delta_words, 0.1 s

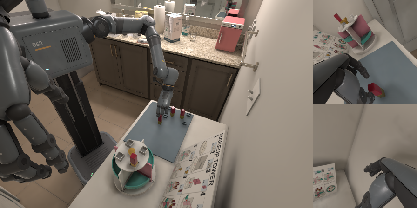R -142 191 153, 15 97 18, 24 14 -96, 96, tips 17 -13 122, 29 106 123, 6 107 125, -18 107 121. L 46 665 654, -1 100 -1, 23 1 97, 21, tips 17 -20 124, 26 -71 125, 6 -44 75, -13 -40 67. Camera 769, 2 68 74, 100 -3 0

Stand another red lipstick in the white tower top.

R right 0 L right 2 down 16 away 1 ccw 1 close 7t500495500i499507500m500500500r500500500
